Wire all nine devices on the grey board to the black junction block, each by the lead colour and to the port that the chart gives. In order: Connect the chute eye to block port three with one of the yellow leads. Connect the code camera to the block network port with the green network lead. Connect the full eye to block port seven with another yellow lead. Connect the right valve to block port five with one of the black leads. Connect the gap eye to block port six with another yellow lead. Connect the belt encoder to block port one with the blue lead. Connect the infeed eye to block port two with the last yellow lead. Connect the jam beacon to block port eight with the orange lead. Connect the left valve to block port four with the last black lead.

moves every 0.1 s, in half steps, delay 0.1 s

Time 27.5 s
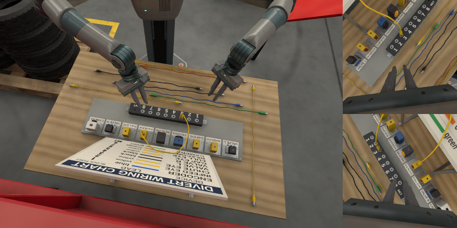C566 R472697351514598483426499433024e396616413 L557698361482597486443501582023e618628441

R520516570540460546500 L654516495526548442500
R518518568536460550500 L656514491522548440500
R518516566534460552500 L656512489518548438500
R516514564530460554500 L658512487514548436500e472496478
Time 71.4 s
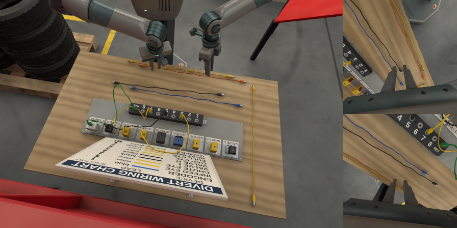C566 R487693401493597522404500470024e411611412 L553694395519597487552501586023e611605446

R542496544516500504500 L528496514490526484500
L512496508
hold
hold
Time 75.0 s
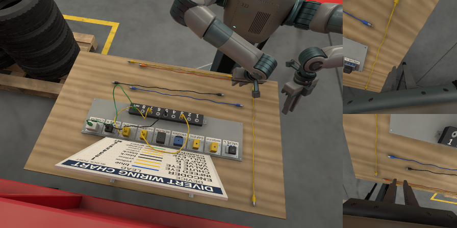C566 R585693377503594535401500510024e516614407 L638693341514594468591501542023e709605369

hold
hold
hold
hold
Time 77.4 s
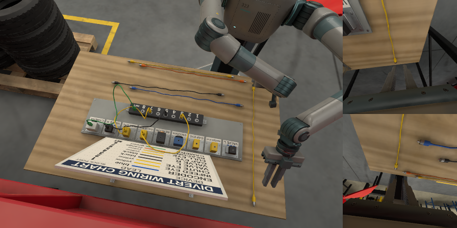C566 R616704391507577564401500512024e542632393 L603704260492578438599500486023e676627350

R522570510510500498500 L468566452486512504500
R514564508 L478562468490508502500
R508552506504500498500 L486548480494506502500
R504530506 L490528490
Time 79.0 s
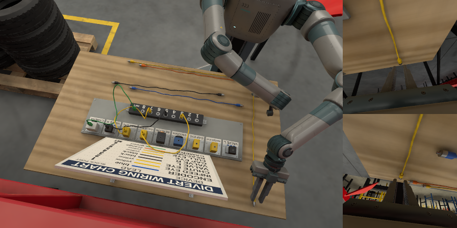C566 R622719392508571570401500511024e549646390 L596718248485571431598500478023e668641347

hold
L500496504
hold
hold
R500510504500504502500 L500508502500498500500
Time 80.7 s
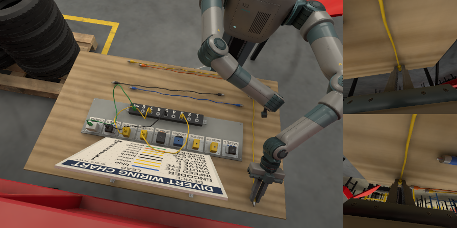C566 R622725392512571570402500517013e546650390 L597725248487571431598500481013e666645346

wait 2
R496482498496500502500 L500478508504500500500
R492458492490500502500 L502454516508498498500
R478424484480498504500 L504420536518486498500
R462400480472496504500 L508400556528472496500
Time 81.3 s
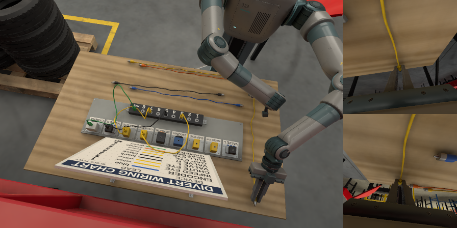C566 R621722391512573567402500518013e546648390 L597722248487573432598500482013e667644347

R446398480468494504500 L506398570534454498500
R432410482468492504500 L504410576536442498500
R426422484468490504500 L498424578534434502500
R424430484468490506500e446410540 L498432578534430504500
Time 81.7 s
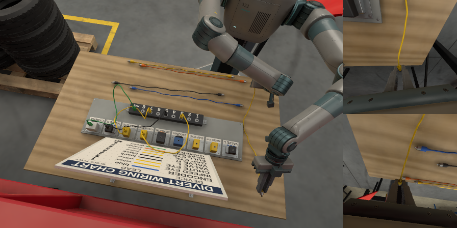C566 R613706388508584554401500514013e538630394 L599706259503584445600501507013e662633349

R426430484468488504500e446414544 L496432578532428508500e416472518
R426432484470488504500e446420548 L494432580530428510500
R420434482470488504500e438430550 L488432580528428514500
R412442480468490502500 L478440580526428516500
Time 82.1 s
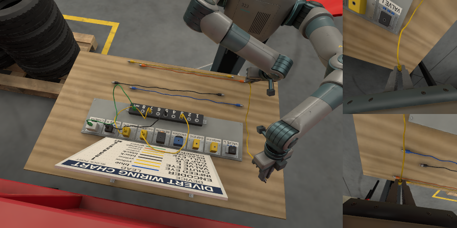C566 R600695384503593538400500508013e529615401 L598695271517592466589501546013e651626351

R396454471468490502500 L468454582524430520500
R382466465466490502500 L456468584524430522500
R372476461466490502500 L448476582522430524500
R370480461466490502500 L440480578520430526500
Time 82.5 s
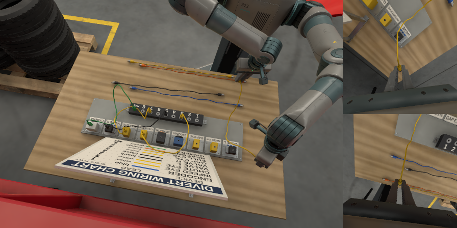C566 R583688379500598520400500502013e515606411 L592688284516598486563501578013e643624354

R370482461466490500500 L434482568516430528500
R372480461468490500500 L432482558512430530500
R374480459468492500500e404506575 L428480548508430530500
R378480461468492500500e412510576 L426480540506430532500
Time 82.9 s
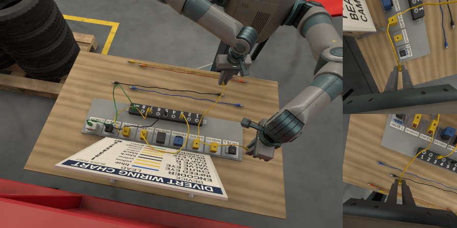C566 R561685373500600501400500496013e498604423 L581685295503600499527500596013e641623354

R380480461468492500500e414516576 L422480534502430532500
R382480461468490500500e416526576 L422480528500428532500
R384480461470490498500e420532576 L420480524496428532500
R384484461470490498500 L420482520494430532500
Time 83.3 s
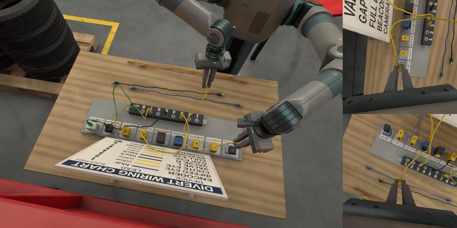C566 R541682366501598483400500491013e483606436 L568682300486599497486501599013e645621354

R378492459466492496500 L418488518488432534500e524472508
R374506457462492496500 L416498518484434538500e518468508
R366528455456494494500 L412518518476440540500
R364548453452494494500 L412534520472448544500
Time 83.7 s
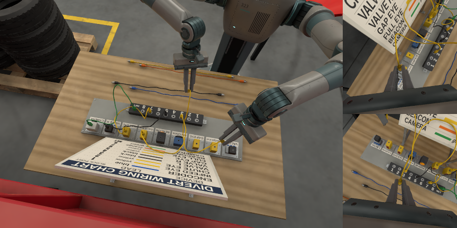C566 R521681359505593464401500486013e469614450 L554681302471594482449501586013e649616355

R370558455452496494500 L418546522470458542500
R380562457454496494500e444596584 L428548524470466538500e474484512
R396562463458496494500 L440550526472472532500e464502506
R416568472466498496500 L454556526476478526500e460522498
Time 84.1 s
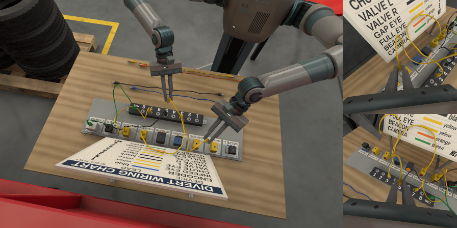C566 R499691351510580442401500483013e457630466 L540688305459581457429501571013e648610358

R438568480474498498500 L468560522482484520500e462534494
R464560488484500498500 L482554514
R484544494 L494542506494496506500
R498526498 L500524504
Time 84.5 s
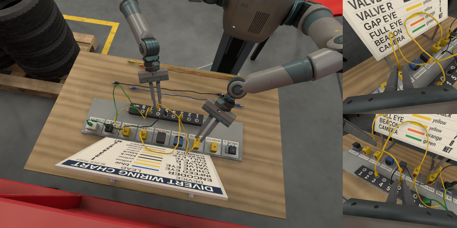C566 R489701348512572431402500482013e453641474 L535697308455572446423500564013e642614358

L502510502
hold
L502500502
hold
hold
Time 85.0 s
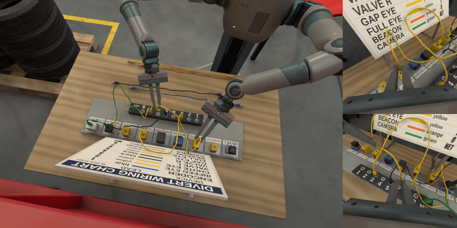C566 R488705347513571430402500482013e452643474 L534701309455571446423500564013e642616357

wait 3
L504498500
R508498500 L506498500
hold
L506498500
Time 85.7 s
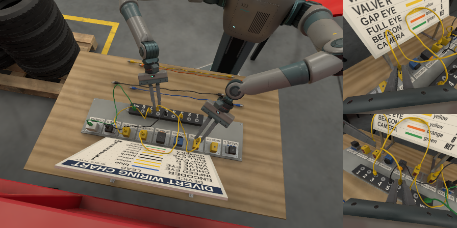C566 R489705347513571431402500482013e452643474 L535701308455571446423500564013e642616357

hold
hold
R502500502 L502500502
R500514500 L504514500500498502500
R500528500 L506528498
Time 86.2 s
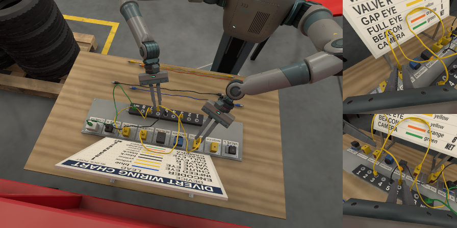C566 R489705347513571431402500482013e452643473 L535701308455571446423500564013e642616357

R500534500 L506534498
R500532500 L504530498e492522494
R502526502 L504524500
R502524502 L502524502
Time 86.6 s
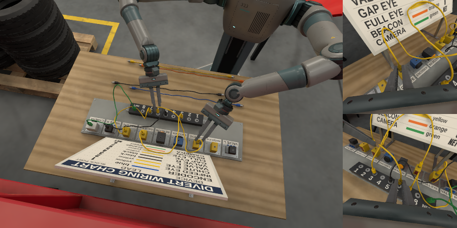C566 R489710347513571431402500482013e452646473 L535706308455571445423500563013e642620355

R502524502 L502524502
R502530502 L504528500
R502536502 L504534500
R502542502 L502540500
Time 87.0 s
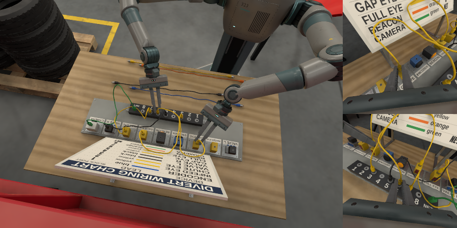C566 R488712347512570429402499482013e452647473 L535708308454570445423500563013e641622355

R502542502 L502538500
hold
hold
hold
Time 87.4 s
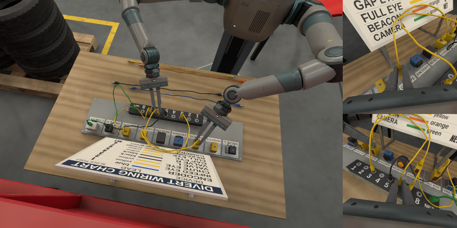C566 R488714347512568428402499482013e452649473 L535710308453568443423500563013e641625354

hold
hold
R502518500 L504518500
R502506500e504484490 L504506500e494486506
R504498500 L504498500
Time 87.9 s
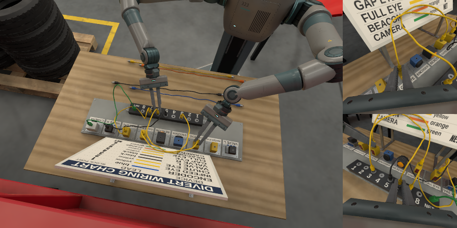C566 R488714347513568428402499482013e452649473 L535710308453568443423500563013e641625354

R504492500 L504494500
R504490500502500502500 L504492500
hold
hold
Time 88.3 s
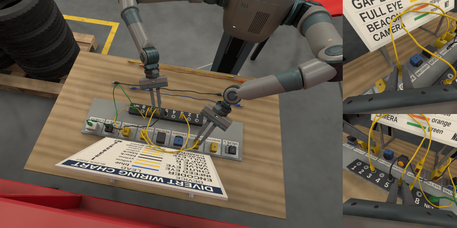C566 R488714347513571431402500482013e452647472 L535710308455571446423500564013e641622355

hold
R504510500 L504510500
R504528500 L504528500
R504536500 L504534500
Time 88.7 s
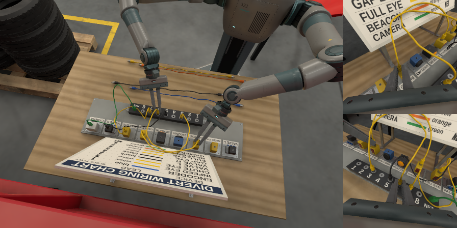C566 R488714347512571430402499482013e452647472 L535710308455571445423500563013e641622355

R502536500
R502520500 L504520500e490504502
R502502500 L504504500e492486508
R502498500 L504500500
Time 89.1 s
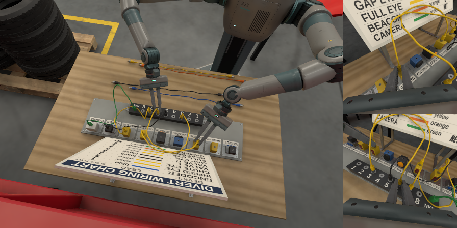C566 R488714347512568428402499482013e452649473 L535710308454568444423500563013e641625354

R502498500506500500511 L504498500504500496511
R504496500
hold
R504494504
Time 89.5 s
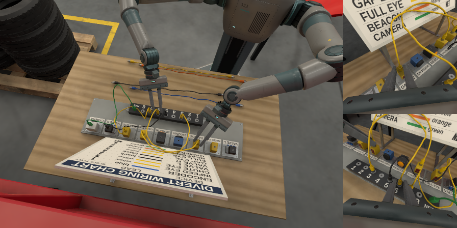C566 R489714346513571430402500482024e452648472 L535710307455571445423500563024e641622355

hold
hold
hold
hold
hold
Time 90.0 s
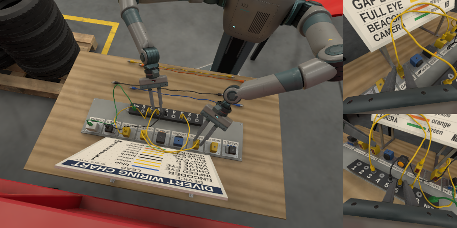C566 R488713347513571430402500482024e452647473 L535710308455571445423500563024e641622355

hold
R500484516 L512484512
R496466534502498500500 L524468524502502500500
R490434570510492502500e492466558 L546440548508506494500
R485410600518484506500e494452570 L564422568514514488500
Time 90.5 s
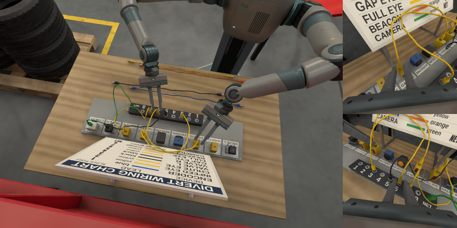C566 R488711350513571431402500481024e452647475 L537707310455571446423500564024e642620355

R481406612530474510500e498446560 L578422580524522478500
R479422610542464512500e502454532 L584440584530528470500
R474454590550456516500 L584470582536534462500
R470482570554452520500 L582496580538540456500
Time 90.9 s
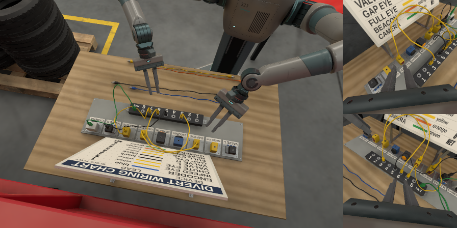C566 R485698365516580443404498470024e451639486 L548696321458580457429501571024e653606359

R464504554556450526500 L580514578538542452500
R462514544554450532500 L578520580536544448500
R458518542552450536500 L578522580534544446500
R454518540548450540500 L576520580530544444500
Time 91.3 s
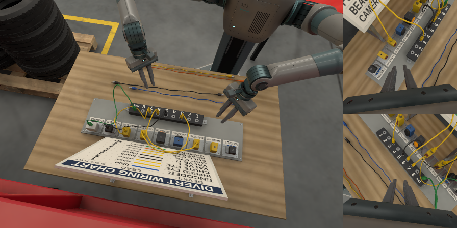C566 R478698376515596478418499442024e453633477 L562697334477596486450501586024e659607358

R450518540546450544500e534464414 L576520578526542442500
R448516536542452546500 L576518574522542442500
R446514534540452550500 L574518572518542440500
R446512532536452552500 L574516568514542440500
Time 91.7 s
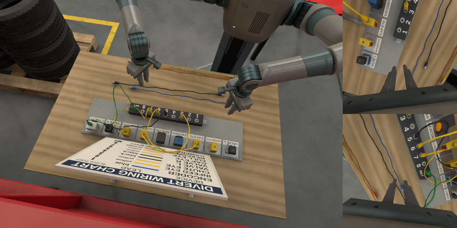C566 R469701382493600504438499421024e458628464 L574701347508600502472501596024e652609358

R446510528532450554500 L574514566510542438500
R446510526526452554500 L574514562506540438500e408504526
R448514522522454554500 L572518558502538440500
R452524518518456554500 L566528552500536444500
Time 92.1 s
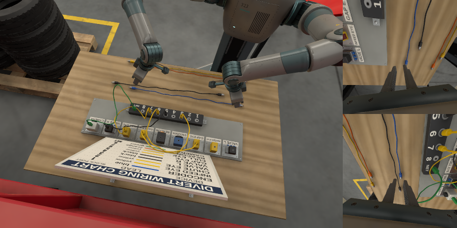C566 R460703387461591515463499407024e462624457 L586704357542591501496501600024e639609361

R462546514514464548500e510512468 L556548540498530452500
R472566510510470540500 L544568530498524460500
R482570506506480530500e502544468 L530572520496518470500
R488560504504486520500e494556480 L520562514496512478500
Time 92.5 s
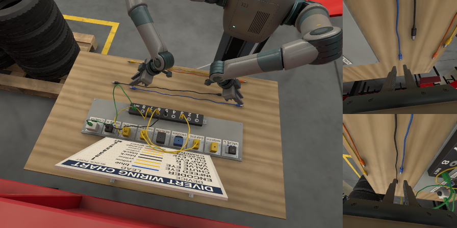C566 R453711389435576511483500401024e463625453 L595712364564576491514500599024e625613364

R494538502502492512500e494546488 L512538508
R498518504500496506500 L508520506
L506506502500502500500
hold
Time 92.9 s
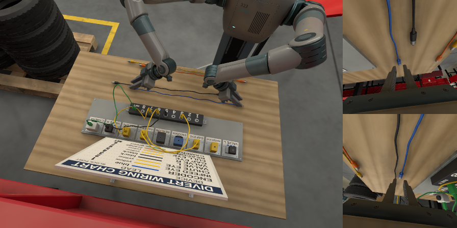C566 R451718389430571508488500401024e462633450 L596719365569571487517500598024e618620365

hold
L502498502500500500500
hold
L502498502
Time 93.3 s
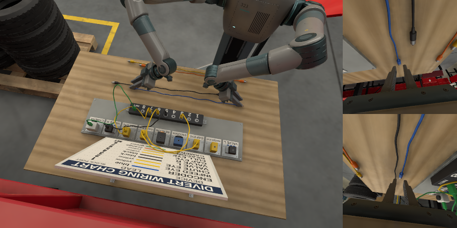C566 R451718389430571508488500401024e462633451 L597719365569571487518500598024e618620365

R504502500500502500497 L502502500
R506510496500506500500 L502510498500502498500
R506520496 L504518498
R504524496 L504524498
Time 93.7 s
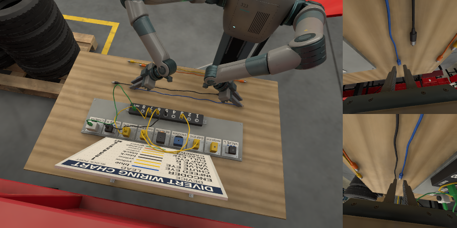C566 R452720389430571509487500401021e463633450 L597720365570571487519500598024e618620365

R502520498500502500500 L502520500500502500500
L502512502
R504506498 L502508502
R502508500 L502510502
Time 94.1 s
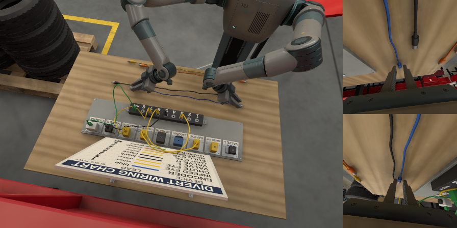C566 R452723388430571511485500401021e463636448 L597723365570570486520500598024e617623365

R502510500 L502512502
R502512500 L502512500
R502508500 L502508502
hold
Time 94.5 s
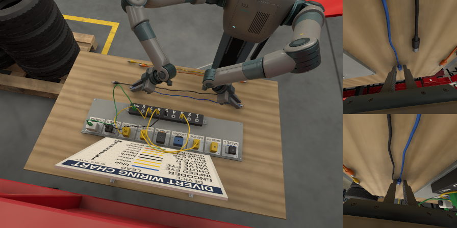C566 R452725388430571511485500401021e463637447 L597725365570570486520500598024e616625364

hold
L502500500
R502502502500500500479 L502500500500500500476
hold
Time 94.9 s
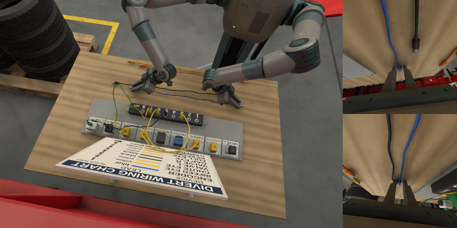C566 R452725388430571511485500401017e463637447 L597725365570570486520500598024e616625364

hold
hold
hold
hold
R506486500500500496500 L500486502500500504500
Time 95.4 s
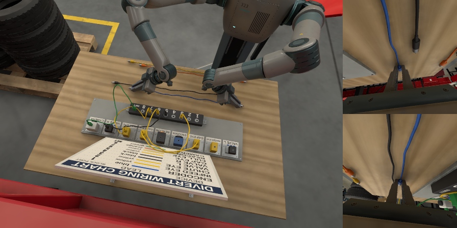C566 R452725388430570511485500401014e463637447 L597725365570570486520500598013e616625364

R510468500498500492500 L494468502502500508500
R518440498498502486500 L488440502502498514500e530450502
R526416494496506480500 L482418504504492520500e542436502
R536402482494518472500 L476404502504478528500
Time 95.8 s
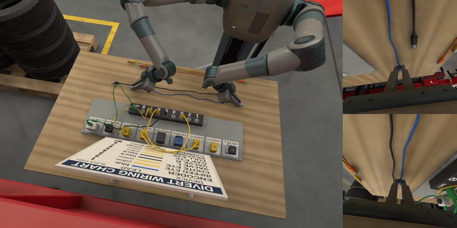C566 R453720388433574510485500401013e463635449 L595720365566574487519500598013e618622364

R542396468492530466500 L468398498504464536500
R548396456488540460500 L462398492502452542500
R552396448486546458500 L458396488500446546500
R556398440482548456500 L454400486496444548500
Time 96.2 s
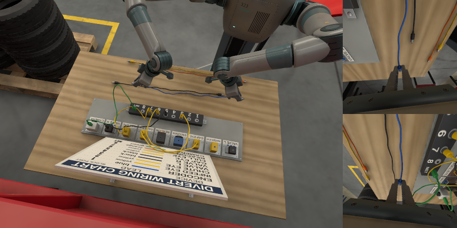C566 R460703382452586516468500405013e464627450 L589703364551586500499501600013e630610364

R562406434478548456500 L448408484492444548500
R574426418474548458500e530484460 L436428478488444550500e562458506
R587448404470546458500e530494454 L424448472484446550500
R595462391466544460500e530502452 L414462466478446550500
